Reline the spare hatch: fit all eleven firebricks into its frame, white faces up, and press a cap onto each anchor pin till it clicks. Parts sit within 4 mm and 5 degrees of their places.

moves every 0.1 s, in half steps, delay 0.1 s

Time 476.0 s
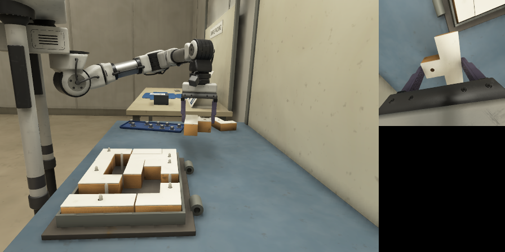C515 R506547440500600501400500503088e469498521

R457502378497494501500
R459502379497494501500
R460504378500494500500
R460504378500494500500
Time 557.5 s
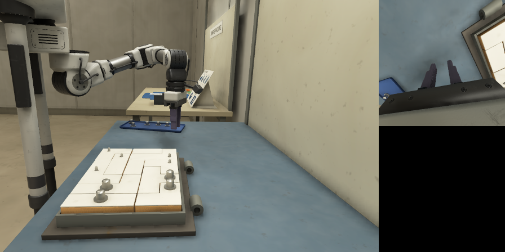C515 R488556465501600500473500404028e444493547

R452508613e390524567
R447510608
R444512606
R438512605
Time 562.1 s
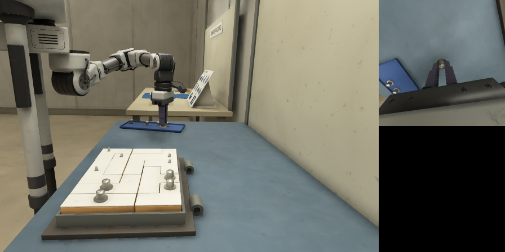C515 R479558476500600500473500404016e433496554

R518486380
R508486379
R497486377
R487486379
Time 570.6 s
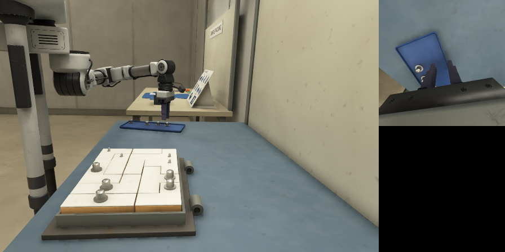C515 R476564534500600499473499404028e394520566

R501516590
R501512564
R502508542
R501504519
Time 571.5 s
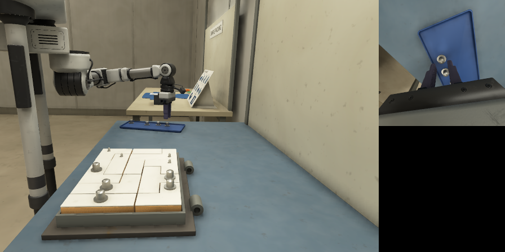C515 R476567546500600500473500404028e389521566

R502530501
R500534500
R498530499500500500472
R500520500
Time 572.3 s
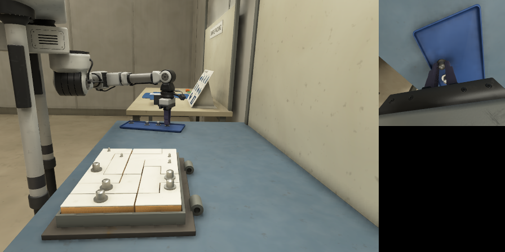C515 R476574547500600500473500404016e388525566

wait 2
R500478500
R501456494e506484501
R504450459
R510458419
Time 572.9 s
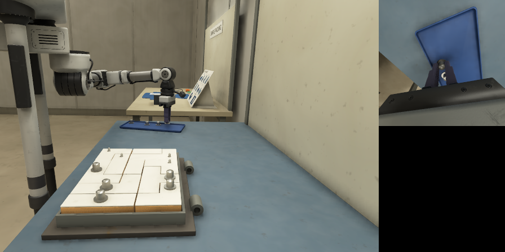C515 R476568545500600500473500404016e390522566

R512470390
R512480379
R512486374
R513486373
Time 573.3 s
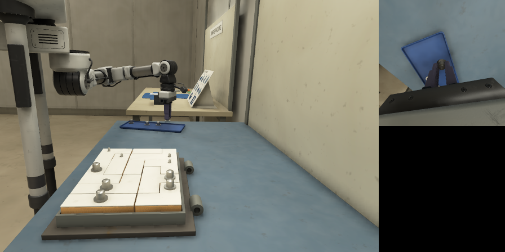C515 R478563522500600500473500404016e403517566

R513486373e596488484
R512486374
R512488374
R512486374
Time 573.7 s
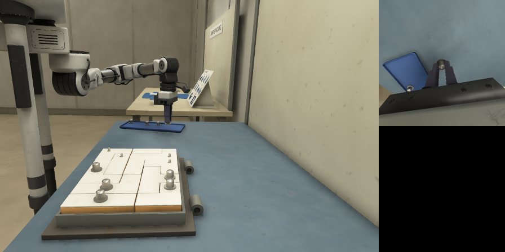C515 R481560495500600500473500404016e424513561

R512486374
R513486373
R513488373
R512488374e604484418
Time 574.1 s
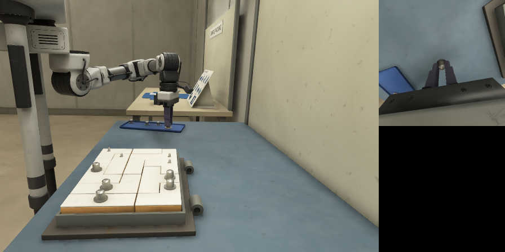C515 R483557468500600500473500404016e448507548

R512486374
R512486374
R512490374
R512494374
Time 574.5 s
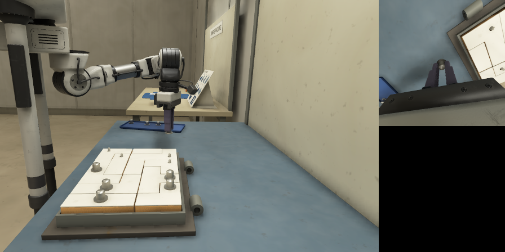C515 R486554442500600500473500404016e467503526

R512500374
R513502377
R512508388
R511510406
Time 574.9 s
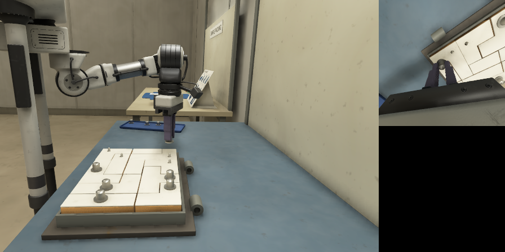C515 R488554415500600500473500404016e479500502

R508512431e520512435
R506510455
R504506477500500500500
hold
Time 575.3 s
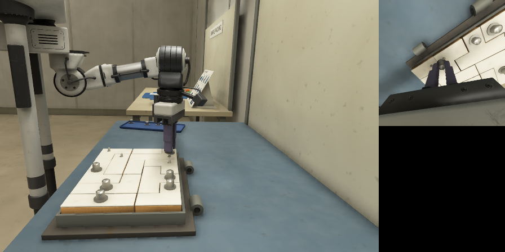C515 R489556402500600500473500404016e481502492

hold
hold
hold
hold
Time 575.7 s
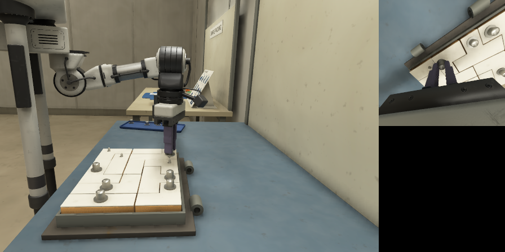C515 R489556402500600500473500404016e481502492

hold
R500502500
R500506500
R500510500
R498510499
R498510499
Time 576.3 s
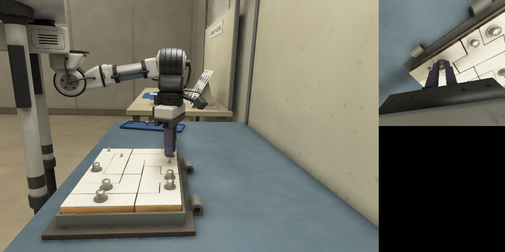C515 R489558401500600500473500404016e482503492

R500510500
R500510500
R500510500
R500510500
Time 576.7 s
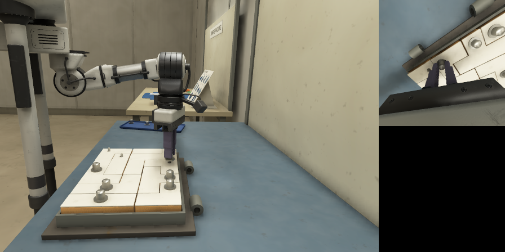C515 R489560401500600500473500404016e482504492

R499510502
R499510502
R500510500
R500510500
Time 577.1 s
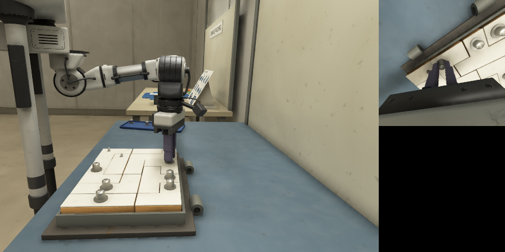C515 R489562402500600500473500404016e482505492

R500514500
hold
R499508502
R499504502
R499500502
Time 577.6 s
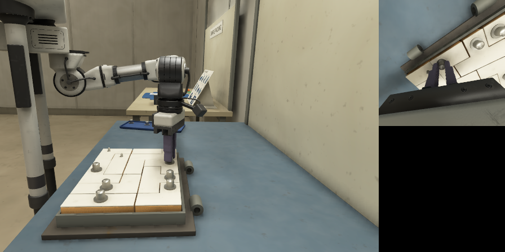C515 R489562401500600500473500404016e482505492

R500498500
hold
hold
hold
R499496502
hold
hold
R500500500
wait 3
R500500500500500500512
hold
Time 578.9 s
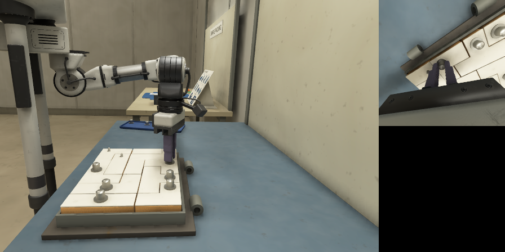C515 R489562401500600500473500404016e482505492

hold
hold
R499492502
R499472506
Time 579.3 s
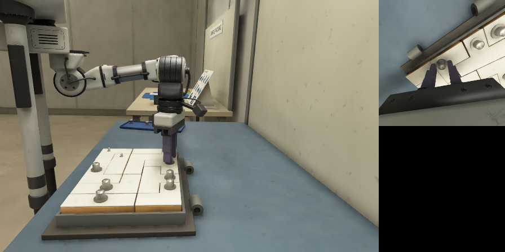C515 R489561402500600500473500404028e482504492

R496460523
R487468561
R479484596
R476494615
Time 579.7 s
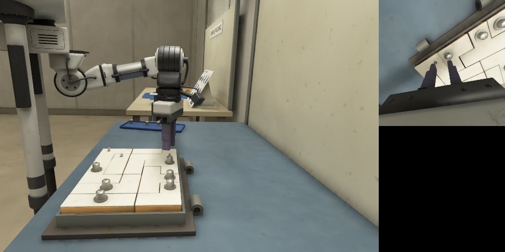C515 R487555413500600500473500404028e478501503

R475496616
R474498618e444510611
R472500617e436516608
R472502617e426516605
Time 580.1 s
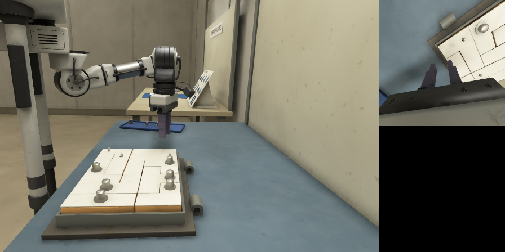C515 R481555441501600500473500404028e467503527

R472502617e416518602
R472504617
R469506618
R469506618
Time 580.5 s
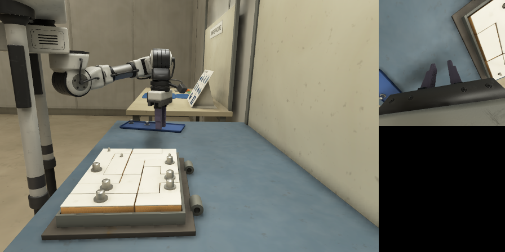C515 R476556463500600500473500404028e447506548

R470508616
R470510616500500500500e374534563
R469510615e372538550
R467510614e359508541
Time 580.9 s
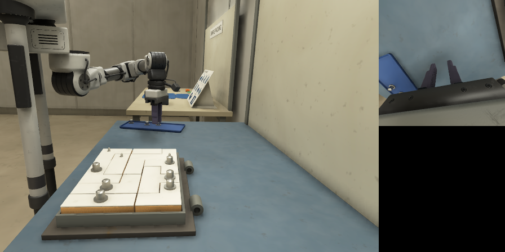C515 R469558487500600499473499404028e420513562

R466512616e358490525
R466512616
R467514614
R467516614
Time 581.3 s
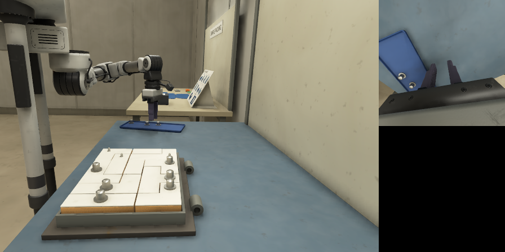C515 R461561515500600499473499404028e391515566

R465518613
R463518612e399490481
R464518606e411484479
R468516595e431494480
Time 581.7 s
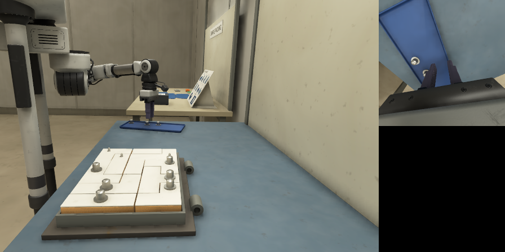C515 R455564535500600499473499404028e369516563

R475514575e451508485
R483510557e469510490
R488506534
R496504516
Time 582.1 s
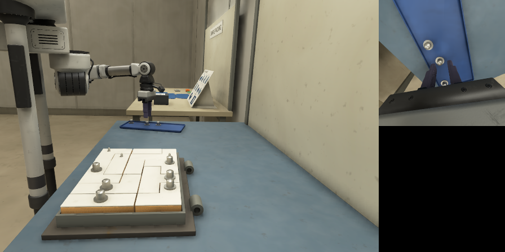C515 R451566548500600499473499404028e362518561

hold
R500500500
hold
hold
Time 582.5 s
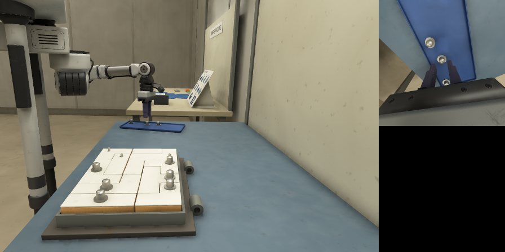C515 R451566548500600499473499404028e362518560

hold
R500516500
R500530500
R498534499
R501530498501500498472
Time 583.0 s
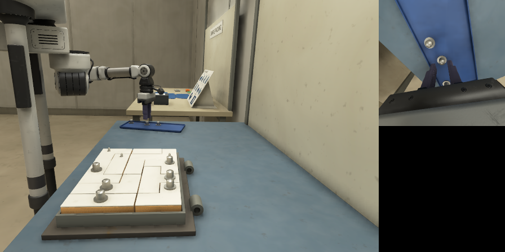C515 R450570548500600499473499404028e361520560

R501522498
R500512500
hold
hold
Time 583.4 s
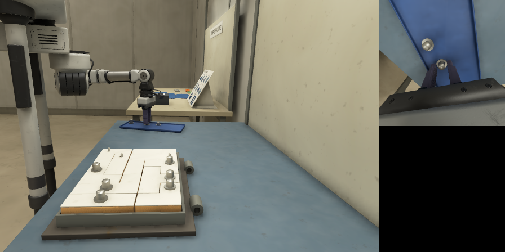C515 R451574548501600500473500404016e361522560

hold
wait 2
R500478500
R501456494
R512450466
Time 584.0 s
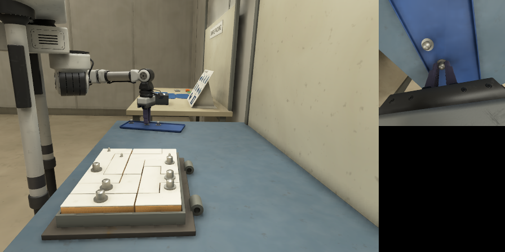C515 R451571548501600500473500404016e361519560

R523458428
R533470402
R537480388
R538488382
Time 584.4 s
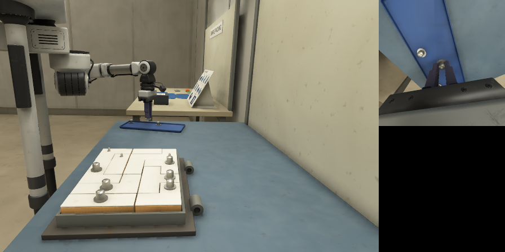C515 R457563529500600501473501404016e374513564

R538488382
R535488382e616480509
R535486382
R536486381497500501500
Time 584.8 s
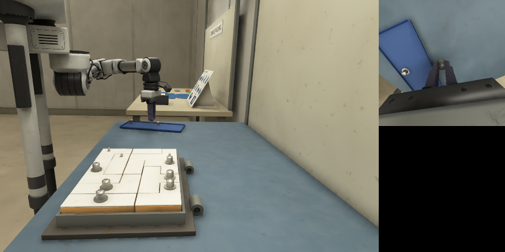C515 R463561507500600501473501404016e398508566

R536488381
R535488382
R535488382
R533488381
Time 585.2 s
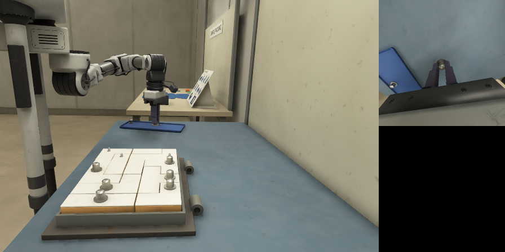C515 R471558479500600500473500404016e428500558

R534488380
R535486382500500500500e619478417
R533488381e609482409
R532490380e599484404
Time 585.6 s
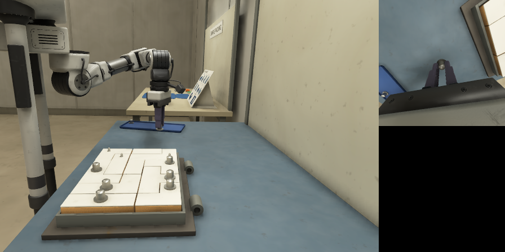C515 R478555454500600501473500404016e453495540

R532490380
R533494381
R531500385
R527508396
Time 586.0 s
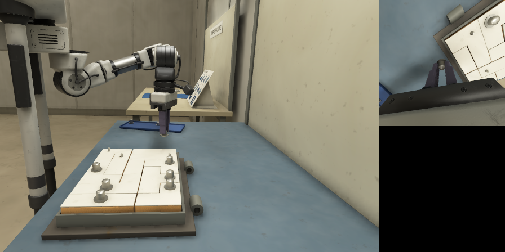C515 R484554428500600500473500404016e470492517

R523512412
R519510437
R514508458
R507504479
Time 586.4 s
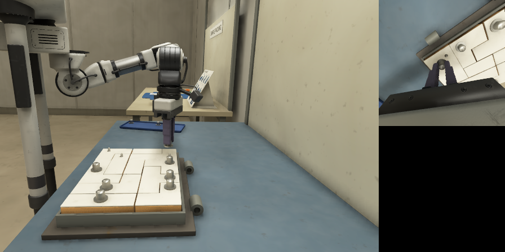C515 R488556414500600500473500404016e476493503

hold
hold
hold
hold
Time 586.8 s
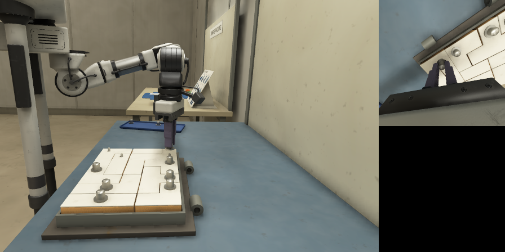C515 R488556413500600500473500404016e477493502

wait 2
R500502500
R500506500
R500508500
R498508499
R498508499
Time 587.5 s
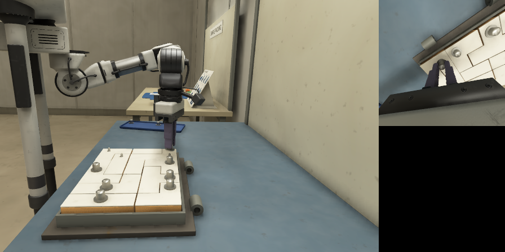C515 R489557413500600500473500404016e477494502

R498508499
R500508500
R500508500
R500508500
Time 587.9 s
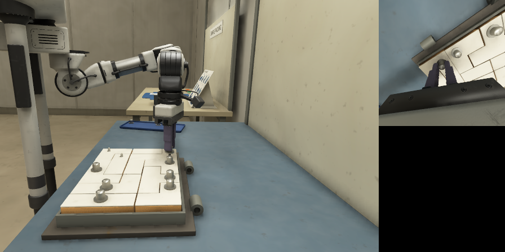C515 R488559413500600500473500404016e477495502

R500510500
R500510500
R500510500
R500510500
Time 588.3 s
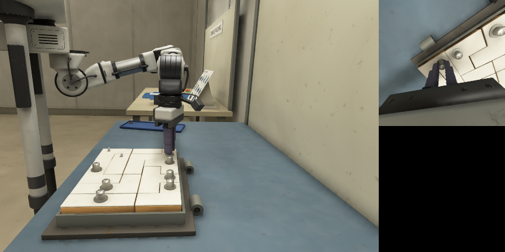C515 R488561413500600500473500404016e477496502

R500510500
R500512500
R500516500
hold
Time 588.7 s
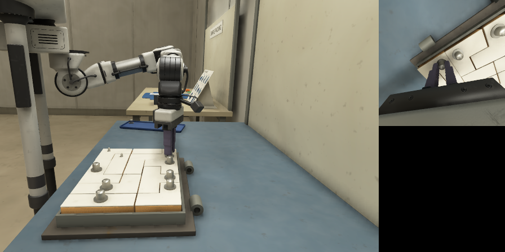C515 R488562413501600500473500404016e477496502

R500510500
R499506502
R499502502
R500500500
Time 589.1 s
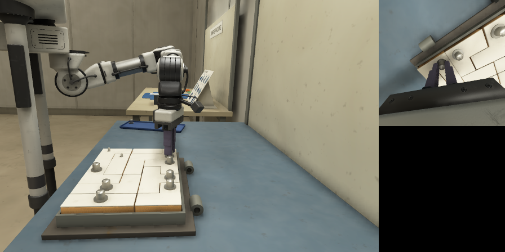C515 R488562413500600500473500404016e477496502

hold
hold
hold
hold
hold
R500500500500500500512
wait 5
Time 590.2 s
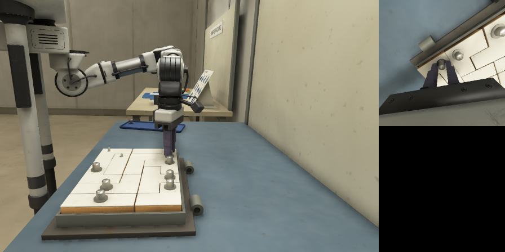C515 R488562413500600500473500404028e477496502

R499488502
R498468504
R495462529
R489472569e471494569
